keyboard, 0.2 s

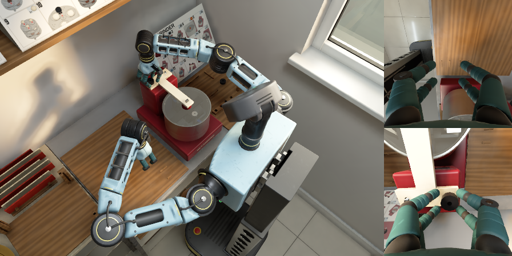R -174 1031 878, 0 100 0, -73 0 -69, 28, tips 18 -22 131, 19 22 131, -19 23 131, -19 -23 131. L -178 1042 494, 0 100 0, -72 0 70, 43, tips 19 30 131, 19 -29 131, -19 -29 131, -19 29 131. Base. Camera 1311, 1 85 52, 100 -1 0

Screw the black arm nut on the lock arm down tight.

R> q26 x3 thumb 0 3 0 index 0 -3 0 middle 0 -2 0 ring 0 3 0 L> x1
